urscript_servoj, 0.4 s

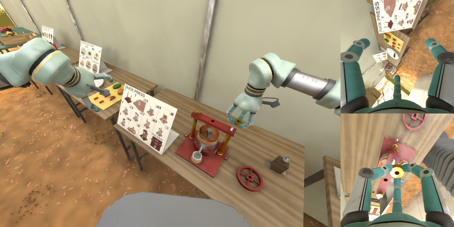R joints 92 43 -89 94 -125 113 52, 529 -246 309, -1 0 -100, -78 62 1, 25, tips 0 -20 146, 18 10 146, -17 10 146. L joints 107 66 -89 130 -151 109 -136, 510 343 442, 64 18 -74, -71 -22 -67, 130, tips 0 74 147, 63 -36 147, -63 -36 147. Torso joints 498. Base. Head 6 44. Camera 109 9 737, 72 7 -70, 10 -100 0
servoj([1.6114, 0.7514, -1.5507, 1.6410, -2.1816, 1.9769, 0.9129]) # right
rq_move(211) # right
set_thumb([0.000, -0.020, 0.146]) # right
set_index([0.018, 0.010, 0.146]) # right
set_middle([-0.017, 0.010, 0.146]) # right
servoj([1.8664, 1.1464, -1.5614, 2.2647, -2.6283, 1.8954, -2.3705]) # left
rq_move(22) # left
set_thumb([0.000, 0.074, 0.147]) # left
set_index([0.063, -0.036, 0.147]) # left
set_middle([-0.063, -0.036, 0.147]) # left
set_torso([0.498])
set_base([0.000, 0.000, 0.0000])
set_head([0.0988, 0.7643])

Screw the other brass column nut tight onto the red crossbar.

servoj([1.6797, 0.7170, -1.6598, 1.5812, -2.0952, 1.8835, 0.1839]) # right
rq_move(238) # right
set_thumb([0.000, -0.004, 0.139]) # right
set_index([0.000, -0.002, 0.136]) # right
set_middle([-0.001, -0.001, 0.137]) # right
servoj([1.8671, 1.1481, -1.5608, 2.2667, -2.6277, 1.8957, -2.3704]) # left
rq_move(20) # left
set_middle([-0.063, -0.037, 0.147]) # left
set_base([0.000, 0.000, -0.0001])
set_head([0.0976, 0.7644])
